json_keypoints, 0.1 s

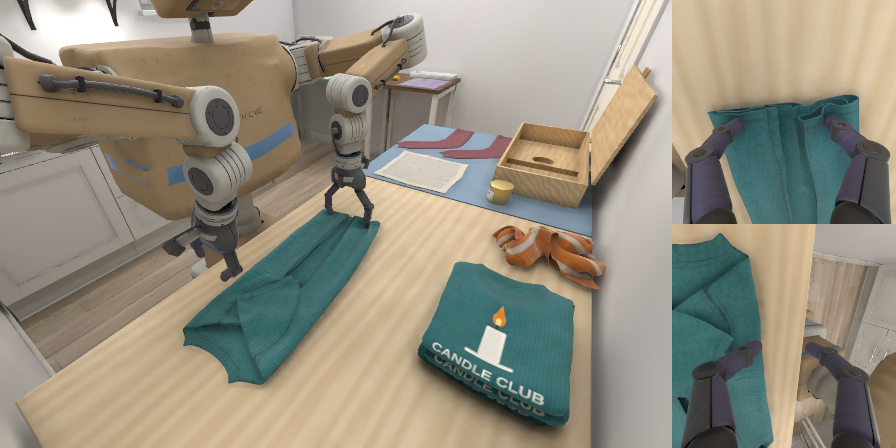R 205 -212 77, -41 0 -91, -91 0 41, 50, tips 0 -34 146, 0 33 147. L 284 136 19, 0 0 -100, 100 0 0, 94, tips 0 56 146, 0 -55 147. Base. Camera 651 -436 468, -48 67 -57, 82 57 -1
{"right": {"points": [254.4, -212.0, 186.9, 237.6, -212.1, 63.0, 173.3, -212.1, 91.7], "thumb": [0.0, -33.9, 145.9], "index": [0.0, 33.0, 146.7]}, "left": {"points": [284.0, 136.6, 138.9, 340.8, 136.6, 18.9, 227.0, 136.1, 19.0], "thumb": [0.0, 55.5, 146.0], "index": [0.0, -54.9, 146.5]}, "base": [0.0, 0.0, 0.000]}

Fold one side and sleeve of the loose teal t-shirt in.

{"right": {"points": [254.5, -211.9, 186.9, 237.6, -211.9, 63.0, 173.5, -212.0, 91.6], "thumb": [0.0, -34.0, 145.8], "index": [0.0, 32.9, 146.8]}, "left": {"points": [285.0, 136.8, 137.6, 344.4, 136.8, 17.6, 225.6, 136.4, 17.6], "thumb": [0.0, 58.0, 146.0], "index": [0.0, -57.9, 146.5]}, "base": [0.2, 0.0, 0.000]}
